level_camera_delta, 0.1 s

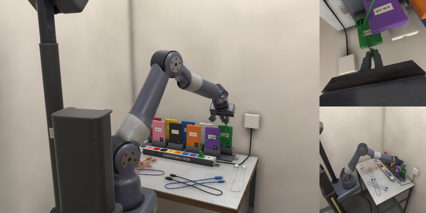R 323 397 1413, 30 72 63, -90 0 44, 12. Base. Camera 590, 0 22 97, 100 1 0

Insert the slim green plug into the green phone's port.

R500506499500501500488 B500500500
